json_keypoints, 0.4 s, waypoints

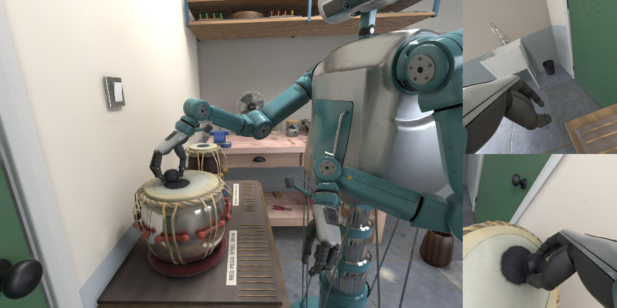R 604 -33 280, 0 1 -100, 93 38 1, 42, tips 13 17 124, 21 73 125, 4 73 125. L 269 238 140, 34 0 -94, 0 -100 0, 11, tips 15 -29 125, 15 -65 126, 6 -44 74. Base. Camera 482 638 526, -10 -96 -27, -99 11 -3
{"right": {"points": [603.4, -34.0, 400.0, 575.3, -44.5, 279.8, 632.2, -21.1, 280.2], "thumb": [13.4, 16.7, 124.0], "index": [20.7, 73.4, 125.1], "middle": [3.7, 73.1, 125.2]}, "left": {"points": [227.8, 237.5, 252.8, 269.1, 222.3, 140.2, 269.1, 253.0, 140.2], "thumb": [14.7, -28.6, 124.8], "index": [15.4, -64.9, 125.6], "middle": [6.4, -43.7, 74.4]}, "base": [0.0, 0.0, 0.000]}

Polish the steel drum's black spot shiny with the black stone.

{"right": {"points": [565.4, -0.1, 390.9, 543.7, -9.0, 271.0, 586.9, 8.2, 270.9], "thumb": [18.7, 58.9, 109.6], "index": [19.9, 47.8, 117.4], "middle": [4.4, 59.6, 121.0]}, "left": {"points": [230.0, 238.3, 252.7, 271.0, 223.3, 140.0, 271.0, 252.8, 139.9], "thumb": [14.9, -28.6, 124.9], "index": [15.3, -64.7, 125.6], "middle": [6.4, -43.8, 74.5]}, "base": [0.0, -0.4, 0.000]}
